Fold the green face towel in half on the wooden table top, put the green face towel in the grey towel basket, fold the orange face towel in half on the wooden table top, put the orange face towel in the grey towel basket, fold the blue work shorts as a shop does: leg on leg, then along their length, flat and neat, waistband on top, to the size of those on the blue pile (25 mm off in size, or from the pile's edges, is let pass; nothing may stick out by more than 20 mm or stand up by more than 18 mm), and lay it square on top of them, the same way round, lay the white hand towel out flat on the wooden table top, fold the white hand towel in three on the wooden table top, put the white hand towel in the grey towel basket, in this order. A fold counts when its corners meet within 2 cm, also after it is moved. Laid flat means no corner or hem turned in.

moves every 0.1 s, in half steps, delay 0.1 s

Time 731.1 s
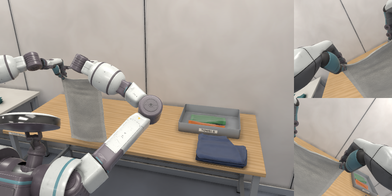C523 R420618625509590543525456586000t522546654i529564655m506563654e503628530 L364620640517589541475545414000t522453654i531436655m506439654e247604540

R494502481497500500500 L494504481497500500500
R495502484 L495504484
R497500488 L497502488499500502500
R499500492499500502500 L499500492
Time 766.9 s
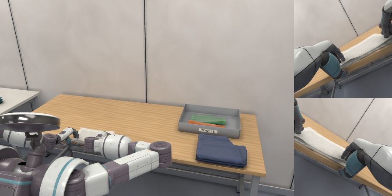C523 R422738626510587548524451584042t521527653i530589655m506590655e516693531 L367740640520583552478556420036t521470653i530414654m506413654e244666573

R497506490510500497500t500504499i500495499m500498499 L496504492512500497500t500500501i499500500m500500501
R497506490514500495500t500501500i500497500m500498500 L496504492515500496500t500496500i500503500m500501500
R495506489515500496500t500503500i500495500m500496500e498512499 L499504492515500496500t500500501i500501500m500503500
R497506490515500496500t500502501i500494500m500495500e498512499 L499506492516500495500t500497500i500504500m500506499
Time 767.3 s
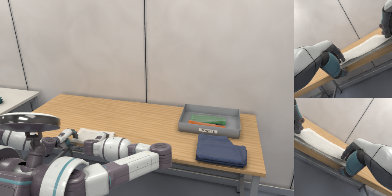C523 R422739625512584553523445581037t522531653i530587655m506589654e516695530 L366740639522578559479563425032t521467653i530415654m506414655e243670572

R497504490516500495500t500504500i500493499m500494499e497514500 L499504492516500495500t500497500i500504500
R497506490519500494500t500504500i500494499m500494499e497518500 L497506490518500496500m500506500
R495506489521500495500t500505500i500494500m500495500 L499504492519500494500t500496500i500504500m500505500
R497506490521500495500i500495500m500495500 L498506493520500493500t499500500i499500500m500501500
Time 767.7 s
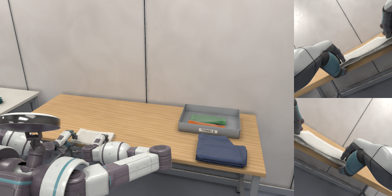C523 R421739623514576563521435573029t522534653i530582655m506584654e516697530 L366740638524569568481572433024t522463653i530419654m506418655e243674572

R497506490522500494500t500504500i500495500m500495500 L498506493520500493500t500494499i500504499m500502499
R497506490523500492500t499500500m500497500 L498506493521500495500t501488497i500508498m500505498
R496508492523500492500t500507498i500493498m500497499e490520503 L499506494522500494500t502483495i500512497m500507498e513518512
R498506493525500493500t501514496i500488497m500495498e490518503 L499506494522500494500m500506498e523506519
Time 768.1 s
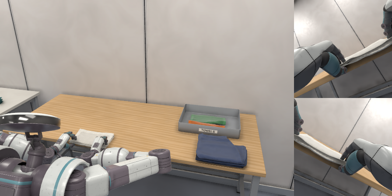C523 R421739622517565574518424562021t522538653i530579655m506580655e515703529 L365741637527558577484582444016t522458652i530423654m506420654e244680573

R498508493525500493500t502518495i500486496m500493498 L500508493522500494500e533498526
R499508492522500494500t501513496 L501506496519500494500t501494498i500506498e526504522
R499508494519500494500t501510497 L500506497516500495500t501493498i500507498m500504499
R498506496512500497500i499489496 L500504497510500497500t501492498i500508498
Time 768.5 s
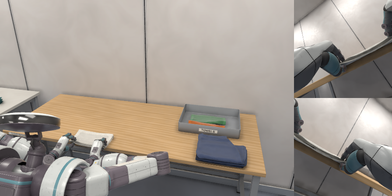C523 R420739621520550584514414548007t522548651i530574654m506576654e513707530 L365741636530544585488590457007t522452651i530425654m506423654e249681577

Rt500507498i499490497 Lt501491497i500509497m500505498
Rt500506498
Rt500505499i500491498 Li500509497
hold
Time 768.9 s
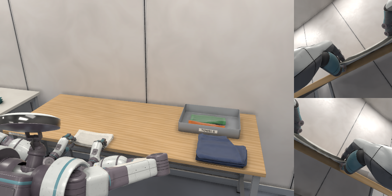C523 R420739620521545587513411543007t522548651i529574655m505576654e513708530 L365741635530540586489592461006t522451651i530425654m505424654e249682578

R502500501t501510497i500488496m501495498 L499500502m501505498
R502498501t501512496i500487495 L500498500i499510497
L500496500
R500500500m500495498
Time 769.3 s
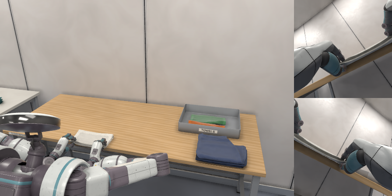C523 R420739620521545587513411543005t522548651i530573655m506575654e513708530 L365741635530540586489592461006t522451651i530425654m506424654e249682578

R500498500i499487496 L499496502t501491497
Li500509497
R500498500 L500498500
hold
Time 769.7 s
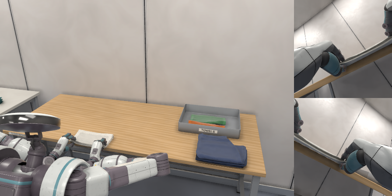C523 R420739620521545587513411544005t522548651i530573655m506574654e513708530 L365740636530540586489592461006t522451651i529426654m506424654e249682578

L500498500
L500498500
hold
hold
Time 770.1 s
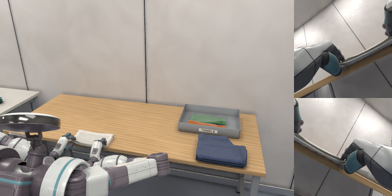C523 R420738620521545587513411544005t522548651i530573655m506574654e513708530 L365740636530540586489592461006t522451651i530426654m506424654e249682578

R500494500 L502494501497500500500
R502488501e500486503 L500488503496500502500
R502480504497500500500 L501478506493500502500
R501476506 L502474507490500503500
R502472507494500501500m500496499 L504472508488500503500
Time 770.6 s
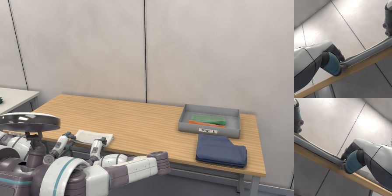C523 R420736621521546586513411544005t522548651i530573655m506573653e513706530 L365738636530543585488590459006t522451651i530426654m506425654e248679577

R503472510492500501500 L503472510488500503500
R505472511490500503500t501512496e506474502 L502472511488500503500m500504499
R503474510489500505500e506472502 L503474510489500505500
R502474511489500505500i500487495 L503476510490500503500
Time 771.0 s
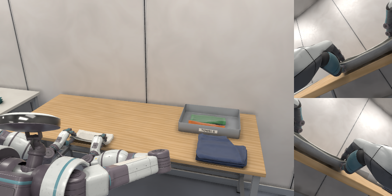C523 R421731623520551584514414549004t522548651i530573655m506573654e514702530 L366732638529551581486586451006t522452651i530426654m506425653e245674575

R503478510490500503500 L503478510492500501500t501490497i500509497
R504486508494500501500 L501484508493500502500m500504498
R502488507497500500500 L501488506496500502500
R502496504497500500500 L500494503
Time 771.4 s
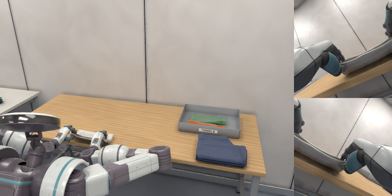C523 R421727624519556580516417554004t523548652i530572655m506572653e515698530 L366729640528556578485583446006t522452651i530426654m506425654e244670573

Li500510497
hold
hold
R500492503 L500494503498500499500m500504499
R501486508497500500500 L502486507497500500500t500489497
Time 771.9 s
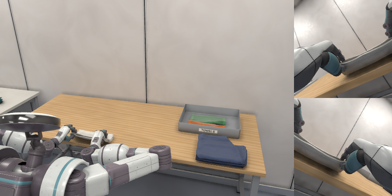C523 R422726625519558580516418555004t523548652i530572655m506572653e516697530 L367727640527557577484582445005t523452651i530427654m506426653e244669573

R505476514494500501500e503476502 L503476512496500502500
R507470518493500502500e503472502 L505470516493500502500m500505498
R506466519493500502500e504472501 L506466519493500502500t501488496i499510497
R506468519494500501500e502476501 L505466521494500501500
